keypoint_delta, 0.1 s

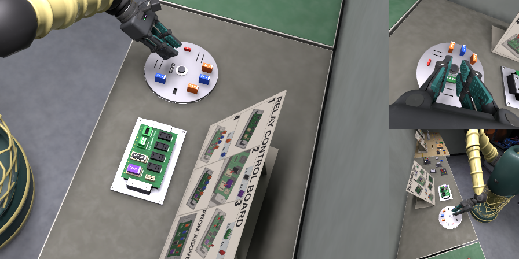R 34 1207 931, 72 66 -20, -26 0 -96, 20. Camera 1296, 7 87 49, 100 -8 0

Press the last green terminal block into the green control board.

R493492460497501487503500510
